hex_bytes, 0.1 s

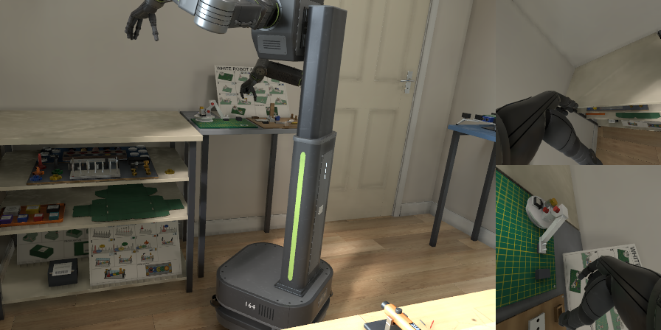R 23 275 2093, 21 91 36, -84 -2 54, 41, tips 12 3 105, 12 76 105, 5 37 63, -9 34 56, -18 33 50. L -344 9 1434, 0 100 0, 87 0 -50, 81, tips 13 10 103, 18 -89 104, 3 -90 105, -11 -90 102, -24 -88 86. Base. Camera 1205, 2 29 96, 100 -6 0

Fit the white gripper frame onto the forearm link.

7597B984A8378F08E67EE800800800800800800800800800800800800800800800800800800800800800000800800800800800800800800800800800800800800800800800800
